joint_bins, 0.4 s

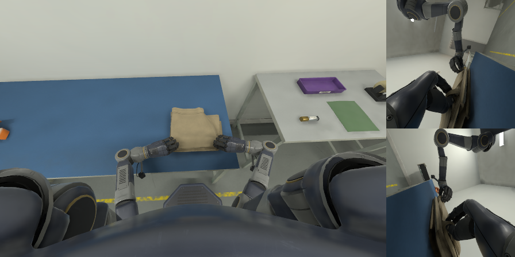R joints 69 -3 -31 78 76 -109 -142, 362 -145 264, 53 62 -58, -26 76 59, 0, tips 15 44 123, 21 59 127, 2 58 126, -13 50 121, -27 51 109. L joints 3 -10 16 83 87 -91 -141, 363 80 264, 54 -62 -57, 24 76 -60, 1, tips 13 -44 121, 16 -60 125, 4 -60 126, -13 -53 121, -28 -54 109. Torso joints 649. Base. Head -3 60. Camera 99 -4 905, 49 -2 -87, -5 -100 0

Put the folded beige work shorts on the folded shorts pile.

131 122 133 131 122 122 123 0 128 128 128 128 128 128 128 128 128 128 128 128 128 128 128 129 122 129 130 129 127 124 0 128 128 128 128 128 128 128 128 128 128 128 128 128 128 128 128 128 128 128 128 128
